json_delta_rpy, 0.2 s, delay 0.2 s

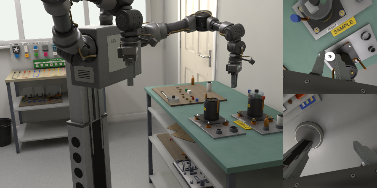R 390 -303 391, 0 0 -100, 50 -87 0, 110. L 549 447 206, -1 1 -100, 4 -100 -1, 24. Base. Camera 1043 -1266 666, -52 81 -28, 85 53 -3

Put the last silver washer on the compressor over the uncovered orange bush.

{"right": {"position": {"x": 0.6, "y": 1.3, "z": 0.1}}, "left": {"position": {"x": -0.4, "y": 1.2, "z": -0.3}, "grip": 0.17}, "base": {"forward": 0.8, "left": 0.0, "turn_left": -0.2}}
